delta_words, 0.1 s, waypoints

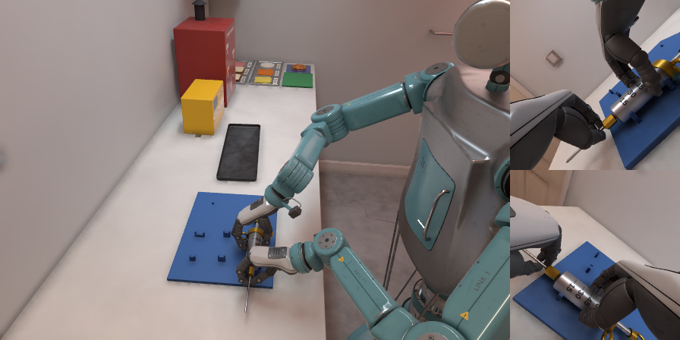R 4 688 703, 4 99 -14, -100 5 8, 36, tips 15 20 125, 21 70 126, 4 71 125. L -3 688 590, -40 91 4, 91 41 -12, 1, tips 15 -38 124, 21 -54 125, 5 -54 125. Base. Camera 728, 1 54 84, 100 -1 0

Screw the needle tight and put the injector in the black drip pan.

R right 0 tipaway 0 close 18t500505500i500494500m500495500 L right 2 away 1 tipaway 1 tipleft 11 close 1t501488496i499506498m500505498 B500500500
